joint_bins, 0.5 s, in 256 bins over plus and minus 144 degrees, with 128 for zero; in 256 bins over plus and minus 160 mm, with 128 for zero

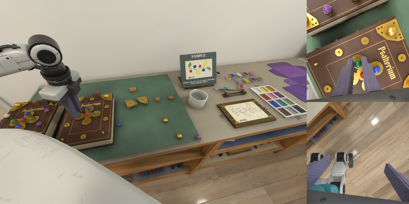R joints 152 67 -115 118 -54 108 -119, 311 -309 295, 0 0 -100, -17 -98 0, 128. L joints 90 100 -85 130 87 -102 142, 268 460 100, -6 16 -99, 92 40 0, 18. Torso joints 327. Base. Head 27 46. Camera 142 37 477, 62 32 -72, 46 -89 0

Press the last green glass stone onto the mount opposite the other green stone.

128 128 128 128 128 128 128 255 127 128 127 128 127 130 128 1 128 128 128 128 128 128
